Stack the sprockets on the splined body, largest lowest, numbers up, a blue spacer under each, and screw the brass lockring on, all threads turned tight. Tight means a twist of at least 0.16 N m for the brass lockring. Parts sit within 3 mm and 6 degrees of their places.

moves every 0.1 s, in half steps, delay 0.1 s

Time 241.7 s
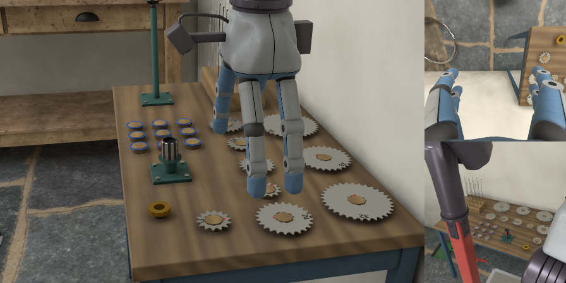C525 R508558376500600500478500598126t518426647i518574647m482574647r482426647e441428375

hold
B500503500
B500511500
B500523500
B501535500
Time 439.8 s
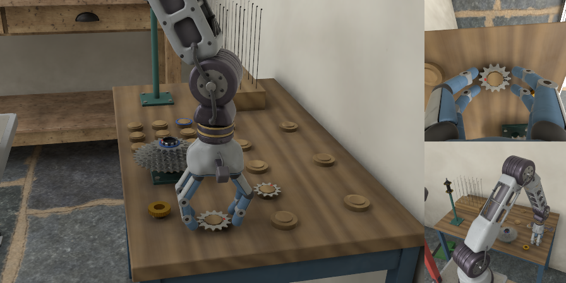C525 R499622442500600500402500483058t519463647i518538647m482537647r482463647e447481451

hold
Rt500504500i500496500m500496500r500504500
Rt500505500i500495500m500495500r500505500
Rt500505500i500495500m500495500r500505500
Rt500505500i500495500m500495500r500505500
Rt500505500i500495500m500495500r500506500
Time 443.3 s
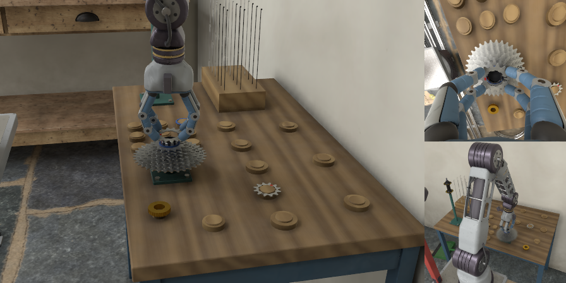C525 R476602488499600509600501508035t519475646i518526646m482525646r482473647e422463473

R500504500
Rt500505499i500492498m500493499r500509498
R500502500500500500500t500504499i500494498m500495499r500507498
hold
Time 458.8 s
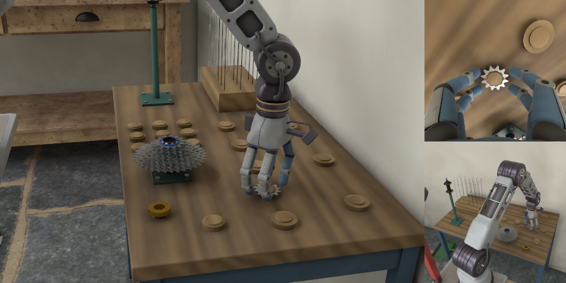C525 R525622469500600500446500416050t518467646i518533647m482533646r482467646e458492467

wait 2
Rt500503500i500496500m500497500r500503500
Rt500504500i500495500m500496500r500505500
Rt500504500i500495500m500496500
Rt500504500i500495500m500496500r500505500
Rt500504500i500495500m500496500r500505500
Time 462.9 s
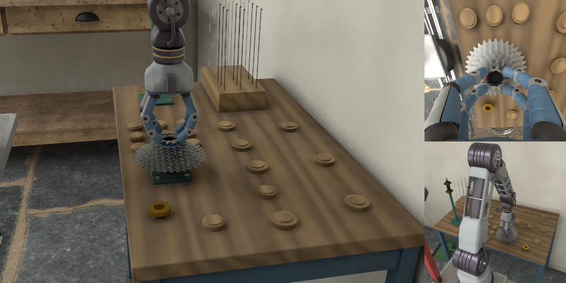C525 R476603488499600503599501515026t519480646i518522647m482522647r482478647e423464475

hold
R500504498500500502500
R500508498
hold
R502502500
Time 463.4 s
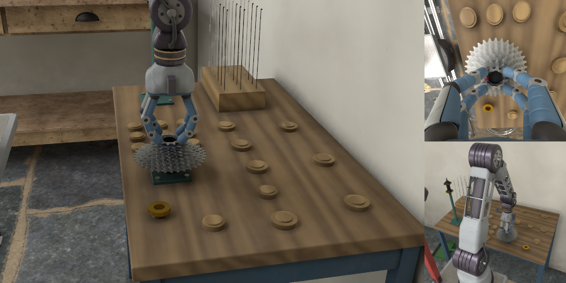C525 R476604488498600503599502515026t519480646i518522647m482522647r482478647e424464475

R502502502
R499502504
hold
R500500502498500500500
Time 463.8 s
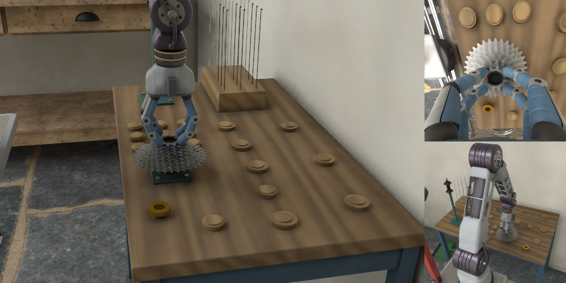C525 R476604488498600503599502515026t519480646i518522647m482522647r482478647e424464475

R500502502496500499500
hold
hold
hold
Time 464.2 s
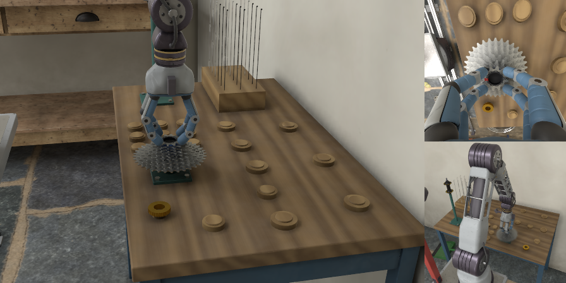C525 R476604489498600501599502515026t519479646i518522647m482521647r482478647e424465476

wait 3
Rt500504498i500489496m500492497r500510496
Rt500497500i500499499m500501499r500501499
Rt500489501i500509500m500510500r500491500
R500500500t500486501i500513500m500513501r500488500
Ri500513500m500512500r500487500
Ri500507500m500506500r500493500
hold
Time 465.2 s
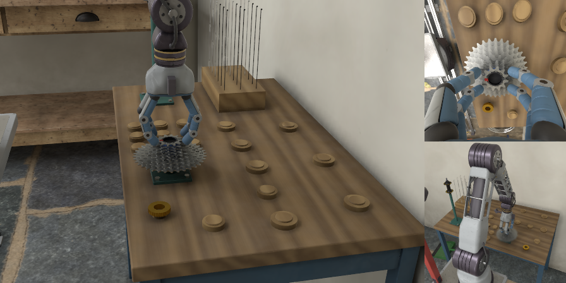C525 R476604489498600502599502515051t519466647i518534647m482534647r482466647e424465476

hold
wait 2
R500482500500480500500t500504500i500496500m500496500r500504500
R499466496500458500500t500506500i500495500m500495500r500505500
R499466471500438498500i500495500m500495500r500505500
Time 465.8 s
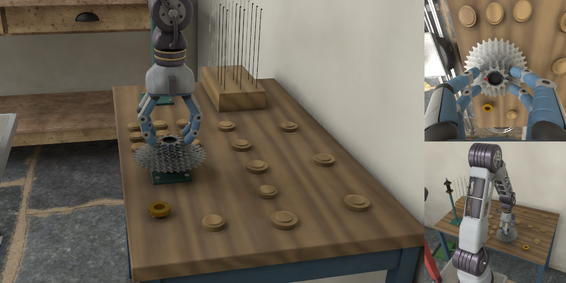C525 R476603489498600501598502519052t519466647i518534647m482534647r482465647e424464475

R498484443498428498500t500504499i500494499m500494499r500506499
R496514414498420498500t500501500i500498500m500499500r500502500
R495542400500418500500
R494558393500418500500
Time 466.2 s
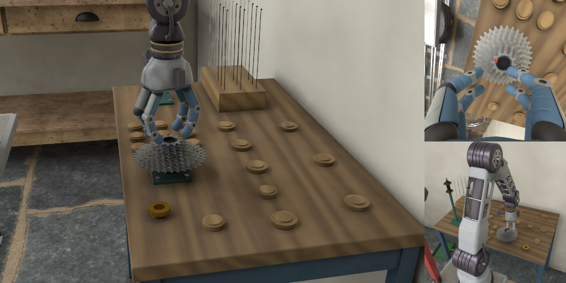C525 R476601476499600500573501568040t519472647i518528647m482528646r482471647e422463468

R493558397500418498500
R493552410498418498500
R497544424498420498500
R499534449500430500500
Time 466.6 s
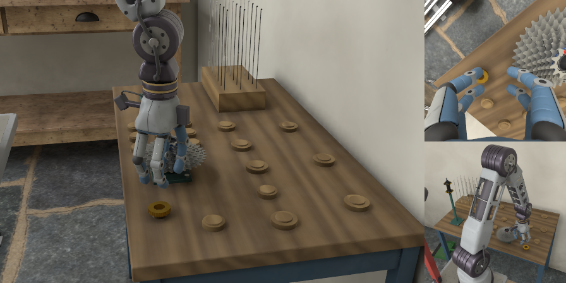C525 R475611458500600500531500595041t519471647i518529647m482529647r482471647e429466460

R499526469500446500500
R498514487498468500500
R499506496
hold
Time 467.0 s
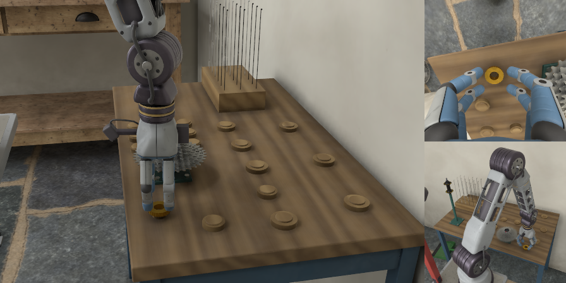C525 R474617450500600500492500600041t519471647i518529647m482529647r482471647e433470456

R500500500500500500500
hold
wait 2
R502510500
R502520498
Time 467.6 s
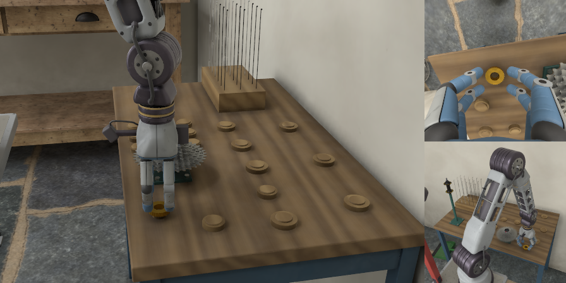C525 R474618450500600500492500600041t519471647i518529647m482529647r482471647e434470456

R500526498
R500522500
hold
R500504500
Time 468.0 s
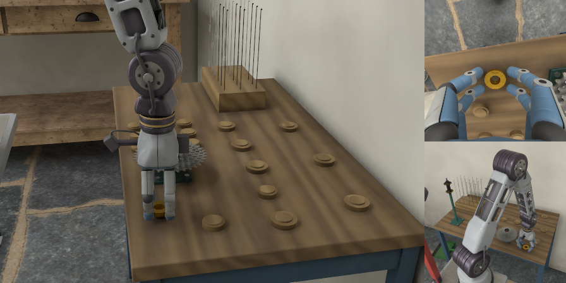C525 R475622450500600500492500600041t519471647i518529647m482529647r482471647e437473455

hold
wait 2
Rt500504500i500496500m500496500r500504500
Rt500508500i500493500m500493500r500507500
Rt500510500i500490500m500490500r500510500
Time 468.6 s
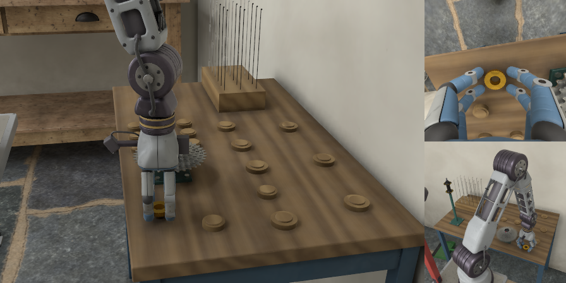C525 R475622450500600500492500600034t519475647i518526647m482526647r482474647e437473455

Rt500511500i500489500m500489500r500511500
Rt500506500i500494500m500493500r500506500
Rt500500499i500499500m500499500r500506500
Rt499505498i500494498m500495498r500505498
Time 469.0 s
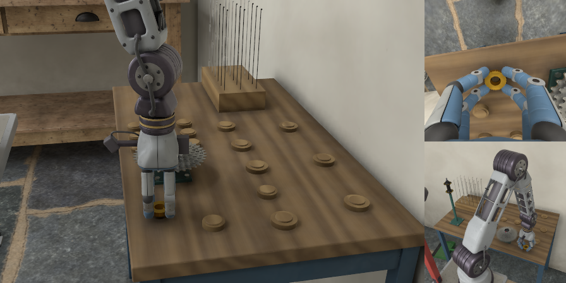C525 R475622450500600500492500600021t519482647i518520648m482520647r482481647e437473455

Rt499509497i500489496m500490496r500510496
Rt500508497r500508496
Rt500507498
Rt500506498
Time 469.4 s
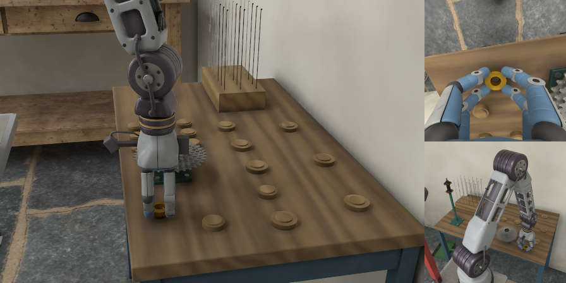C525 R474622450500600500492500600019t519483647i518519647m482519646r482483646e437473455

Rr500507498
hold
hold
R500486500
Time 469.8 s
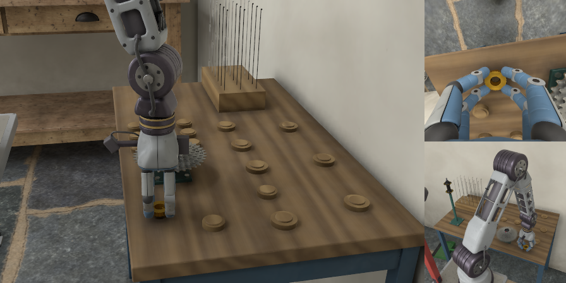C525 R474622450500600500492500600019t519483647i518518647m482518646r482482646e437473455

R500472502500496500500
R502458514500476500500
R502452535500452500500
R503444567500426500500
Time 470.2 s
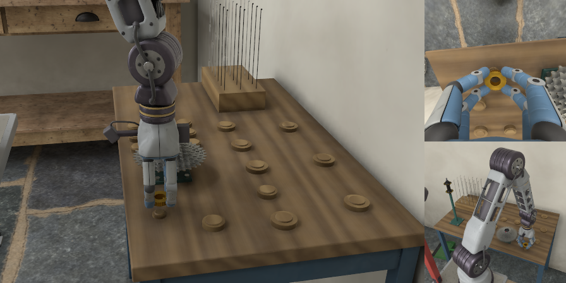C525 R475615453500600500476500597019t519483647i518518647m482518646r482482646e431468458

R504444594500410502500t499508497i500489496m500490497r500510497
R505444612500400502500i500488496m500489497r500511497
R505446616500398502500t500509496i500487495m500488496r500511496
R504452608500400502500t500509497
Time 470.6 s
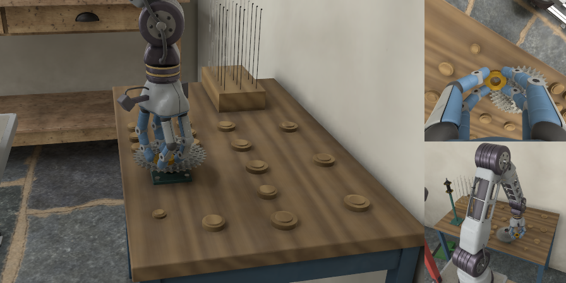C525 R476603474500600499420501560018t519483647i518518647m482518646r482483646e422463469

R505464592500404502500
R503488563502416500500
R502508535502434500500
R502512513502462500500
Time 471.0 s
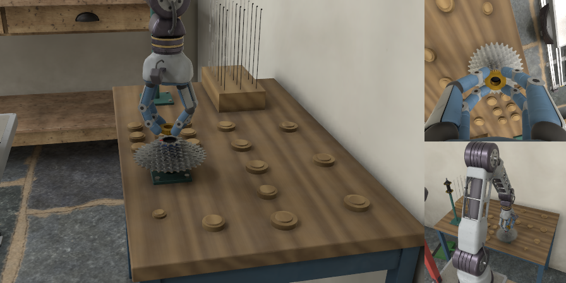C525 R476599488500600498401500510018t519484647i518518646m482518646r482483646e419462475

hold
R500500500500498500500
hold
hold
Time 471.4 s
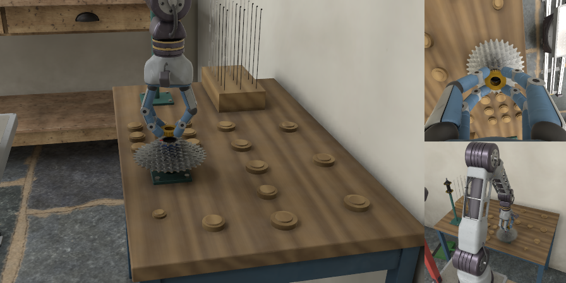C525 R476600489500600498400500499018t519484647i518518646m482518646r482483646e421463476

hold
R500504500502500498500
R500508500
R498512498502500498500
R498512498
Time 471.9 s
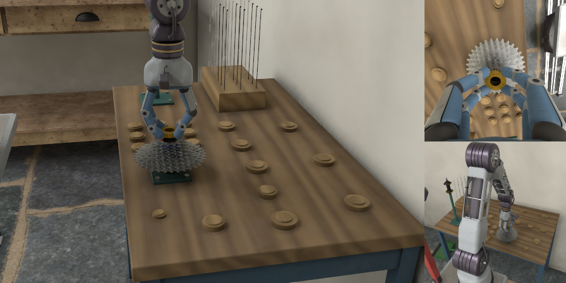C525 R476601489501600499400501499018t519484647i518518646m482518646r482483646e421463476

R500510500
R502508500
R500504500
hold
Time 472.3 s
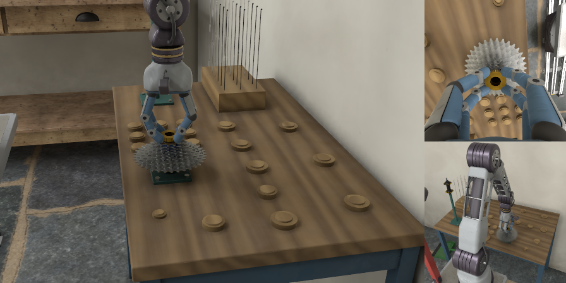C525 R476603489501600500400501499017t519484647i518518646m482518646r482483646e423464476

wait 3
R500502500500550500500
R500502500502600502500
R500500500502626502500
R502500500500626500500
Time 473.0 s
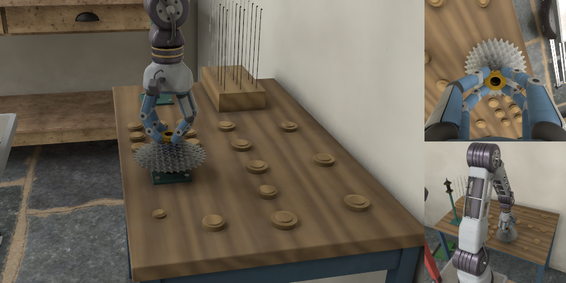C525 R476603488500600500409500541017t519484647i518517646m482518646r482483646e423464476

R502500500500628500500
R502500500500628500500
R502500500500628500500
R502500500500628500500
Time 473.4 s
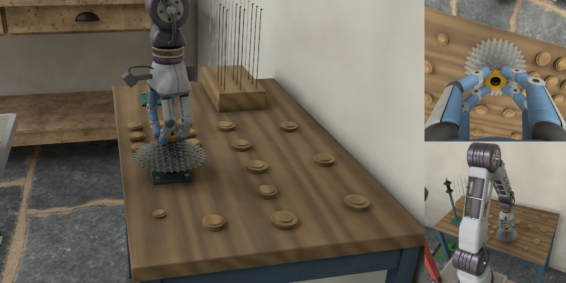C525 R476603488500600500475500597017t519484647i518518646m482518646r482483646e423464476

R502500500500628500500
R502500498500628500500
R502500498500628500500
R502500498500628500500
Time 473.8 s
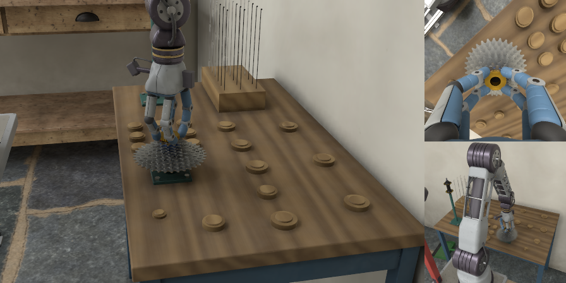C525 R476603488500600500560500580017t519484647i518518646m482518646r482483646e423464476

R502500498498628500500
R502500498498628500500
R500500498500628498500
R500500498500628498500t499508497i501489496
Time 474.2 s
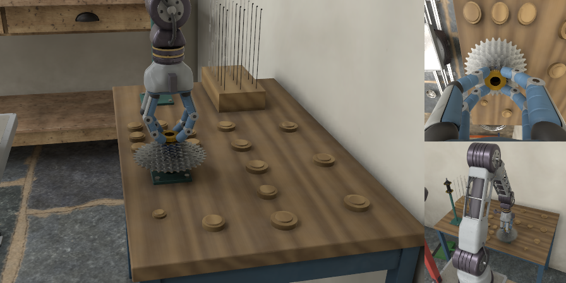C525 R476603489500600500599500514017t519484647i518517646m482518646r482483646e423464476

R500500498500628500500
R500500498500628502500
R498500498500628500500
R498500498498628500500
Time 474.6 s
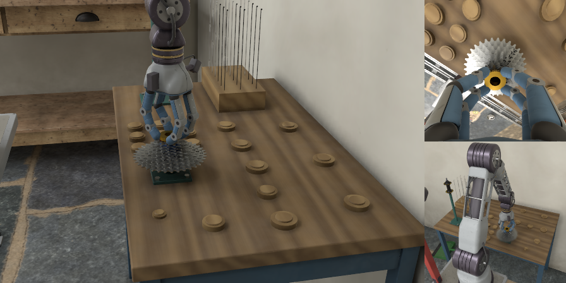C525 R476603489500600501564501424017t519484647i518517646m482518646r482482646e423464476

R498500500498628500500
R498500500500628500500
R498498500500628500500
R498498500500628500500
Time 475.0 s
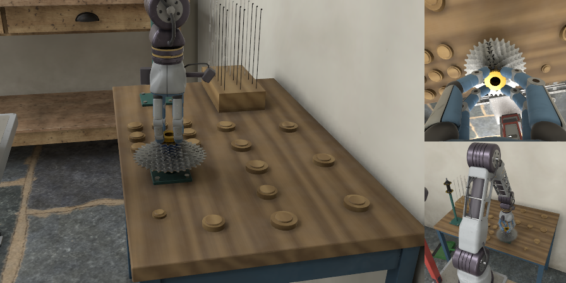C525 R476604489501600500481500402017t519484647i518517646m482517646r482482646e423464476

R498500500500628502500
R498498502500620500500
R498498502500578500500
R498498502500532500500
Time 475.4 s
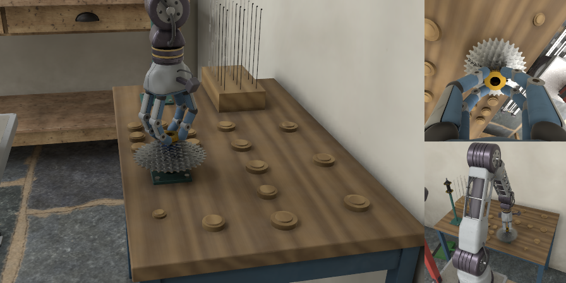C525 R476603489501600500414501450018t519483647i518517646m482517646r482482646e423464476

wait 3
Rt499505498i500495498m500494498r500506498
Rt499500500i500499500m500499500r500501500
R500500502t500499500i500501500m500501500r500499500
hold
R500500502500498502500t500499500i500501500m500501500r500499500
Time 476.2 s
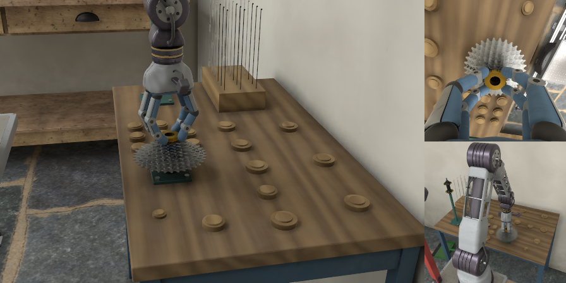C525 R476604489500600500410500455021t519482647i518519646m482519647r482481647e423464476

Ri500501500m500501500r500499500
R500500500500496500500t500495500i500504500m500505500r500495500
R498500500500488500500t499492500i500508500m500508500r500493500
R498500500500448500500t499492499i500508500m500506500r500495500
